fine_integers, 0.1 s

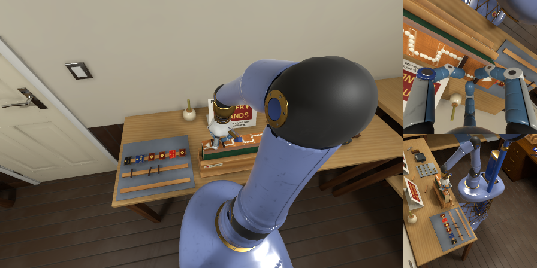R 371 -1 1022, 0 0 -100, 2 100 0, 21, tips 0 -19 133, 15 9 133, -16 9 132. Base. Head -10 54. Camera 12 138 1596, 58 -10 -81, -18 -98 0
37141,-125,102222,-322,-31368,-51,2062,0,-1866,13271,1549,915,13268,-1589,905,13248,0,0,0,-1762,9411

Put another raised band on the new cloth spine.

37306,3100,104002,-313,-31358,-55,2071,0,-1869,13283,1576,921,13284,-1582,922,13289,13,-2,0,-1754,9408
